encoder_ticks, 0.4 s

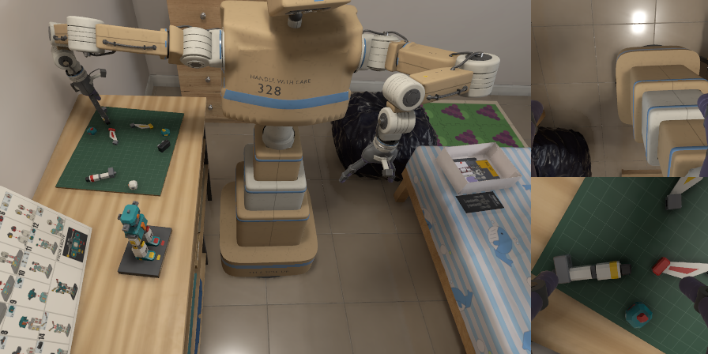R joints 147 77 69 71 61 33 89, -102 -678 872, -9 19 -98, 91 42 0, 103, tips 0 -60 146, 0 59 147. L joints 115 32 -100 117 -84 19 -96, 345 219 996, 0 0 -100, 0 -100 0, 126, tips 0 75 146, 0 -74 147. Torso joints 498. Base. Camera 943 -171 1784, -61 9 -79, 6 100 7
3723,2925,2829,2853,2739,2419,3065,103,0,-60,146,0,59,147,3351,2413,913,3375,1097,2263,955,126,0,75,146,0,-74,147,498,0,0,2048

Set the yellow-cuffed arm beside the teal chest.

3726,2928,2825,2849,2741,2419,3067,103,0,-60,146,0,60,147,3352,2413,915,3380,1096,2263,962,126,0,75,146,0,-74,147,498,-19,-13,2048
